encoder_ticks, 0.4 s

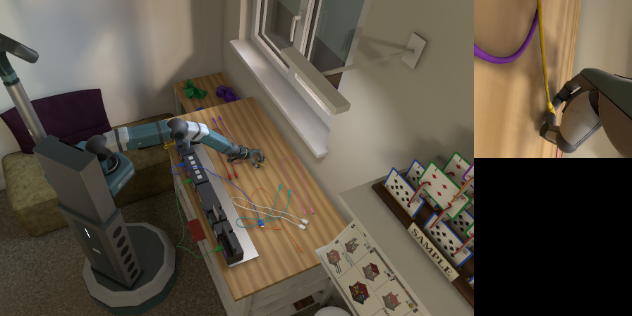R joints 44 81 56 -11 -57, 610 -562 782, -2 -69 -73, 100 -3 1, 1, tips 18 34 106, 19 56 108, 7 44 66. Torso joints 671. Base. Camera -676 -974 2351, 61 27 -75, 44 -90 4
2550,2965,2681,1922,1396,1,18,34,106,19,56,108,7,44,66,671,0,0,2048

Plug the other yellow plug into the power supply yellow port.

2550,2967,2688,1901,1377,0,18,38,105,20,51,106,7,45,64,671,0,0,2048
